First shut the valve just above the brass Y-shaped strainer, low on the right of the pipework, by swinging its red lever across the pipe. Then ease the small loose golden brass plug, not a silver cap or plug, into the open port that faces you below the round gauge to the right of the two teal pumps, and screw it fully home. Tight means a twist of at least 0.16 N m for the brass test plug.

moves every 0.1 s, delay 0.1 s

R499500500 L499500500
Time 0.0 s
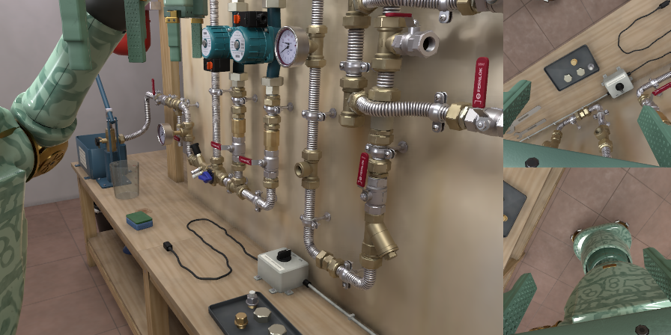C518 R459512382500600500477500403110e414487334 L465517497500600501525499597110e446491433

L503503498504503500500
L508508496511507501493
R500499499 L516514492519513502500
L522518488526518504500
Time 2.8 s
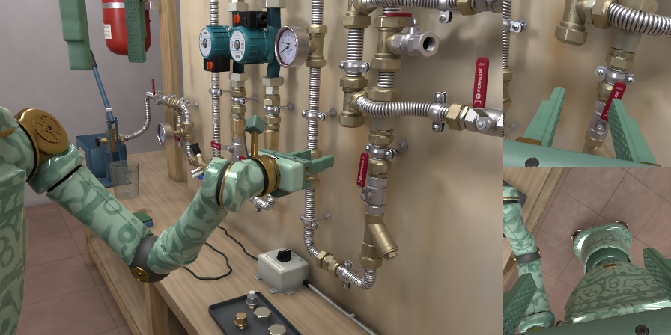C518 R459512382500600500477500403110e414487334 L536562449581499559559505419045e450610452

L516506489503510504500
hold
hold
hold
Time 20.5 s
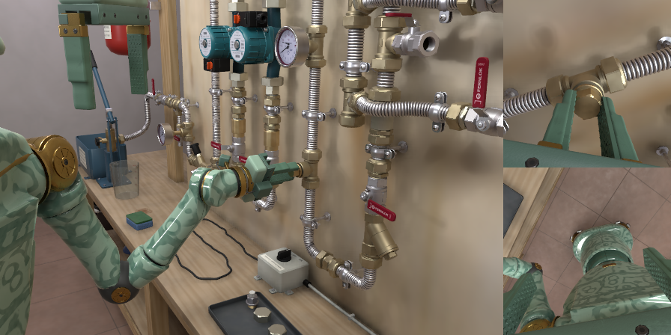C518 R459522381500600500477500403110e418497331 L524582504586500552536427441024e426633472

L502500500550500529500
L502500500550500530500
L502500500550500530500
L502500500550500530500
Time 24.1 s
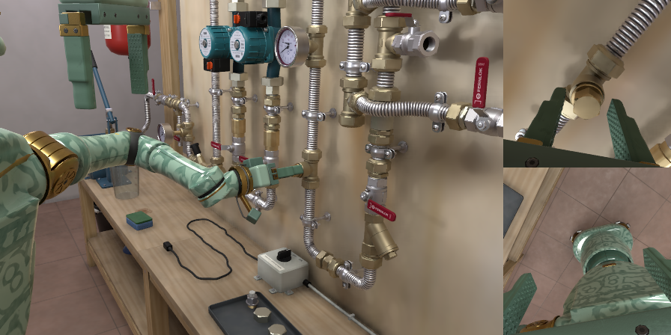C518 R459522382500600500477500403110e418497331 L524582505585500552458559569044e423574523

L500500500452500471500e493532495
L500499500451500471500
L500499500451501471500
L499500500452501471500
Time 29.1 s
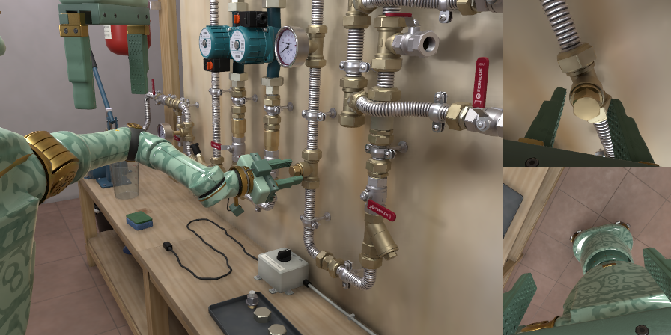C518 R459522382500600500477500403110e418497331 L525582505586500551457444571045e423569523

hold
L495499497
L486499492
L476499487500500500504
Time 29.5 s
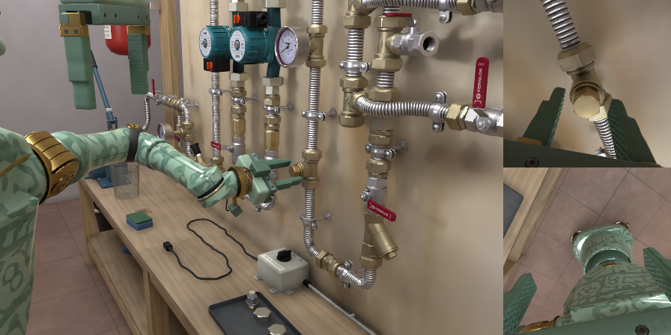C518 R459522382500600500477500403110e418497331 L522582503586500551457444571045e422571523

L468499482
L467500481
L471500483e492504501
L481500489
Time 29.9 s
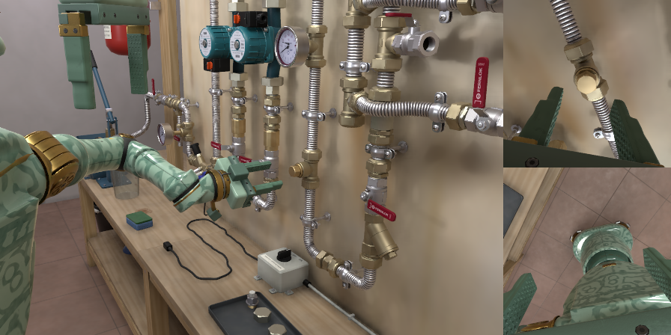C518 R459522382500600500477500403110e418497331 L510582496586500551458444571049e417576524

L491499495
hold
hold
hold
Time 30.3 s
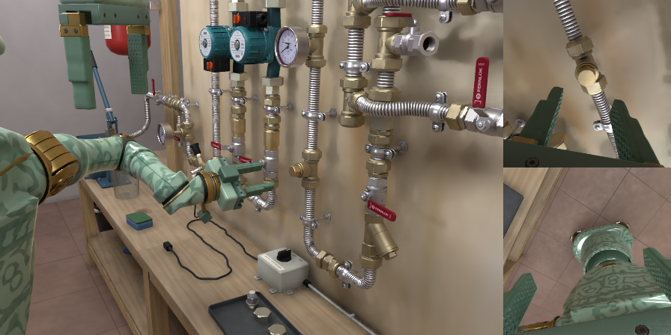C518 R459522382500600500477500403110e418497331 L508582495586500551458444571049e417576524

hold
hold
hold
hold
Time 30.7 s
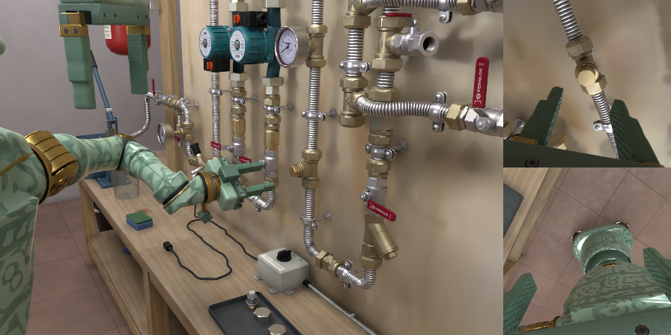C518 R459522382500600500477500403110e418497331 L508582495586500551457444571049e417576524

hold
hold
hold
hold
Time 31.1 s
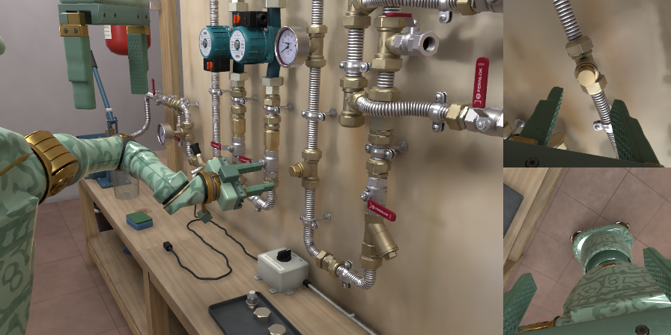C518 R459522382500600500477500403110e418497331 L508582495586500551457444571049e417576524

done
